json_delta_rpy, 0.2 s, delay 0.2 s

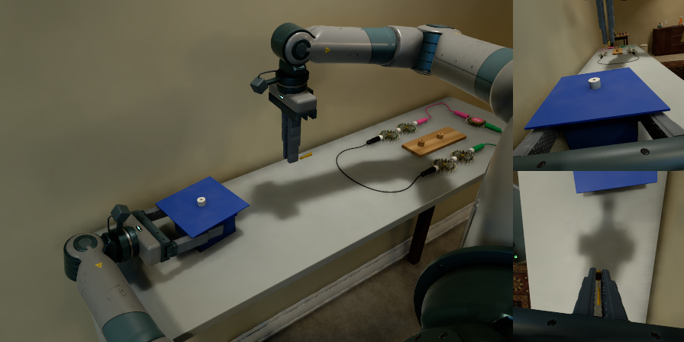R 551 -285 131, 0 1 -100, 90 -44 -1, 10. L 643 -71 44, -18 -96 -21, -98 18 0, 108. Base. Camera 109 374 640, 52 -63 -57, -78 -62 -3

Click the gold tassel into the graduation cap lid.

{"right": {"position": {"x": 17.8, "y": 43.0, "z": -0.5}, "rotation": {"roll": 0.0, "pitch": 0.0, "yaw": 0.9}, "grip": 0.00}, "left": {"grip": 0.81}}
